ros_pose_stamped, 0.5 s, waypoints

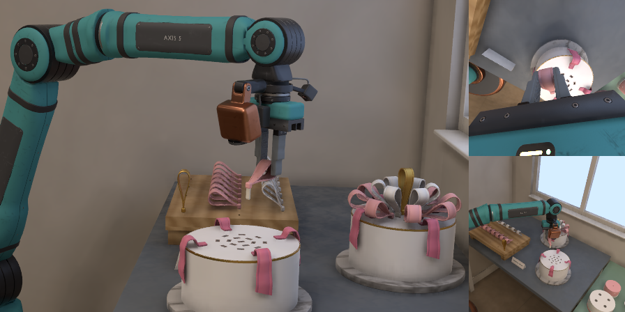R 547 -589 223, -2 -1 -100, 51 -86 0, 23. Base. Camera 38 -1865 521, 32 93 -20, 95 -32 3
pose: {position: {x: 0.5473, y: -0.5888, z: 0.2232}, orientation: {x: 0.965, y: 0.263, z: -0.009, w: 0.002}}
gripper: {position: 0.0231}
base: {forward: 0.0000, left: 0.0000, turn_left: 0.000}

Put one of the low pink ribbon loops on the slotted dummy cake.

pose: {position: {x: 0.5582, y: -0.6986, z: 0.2158}, orientation: {x: 0.987, y: -0.160, z: -0.001, w: -0.001}}
gripper: {position: 0.0204}
base: {forward: 0.0001, left: 0.0000, turn_left: 0.000}
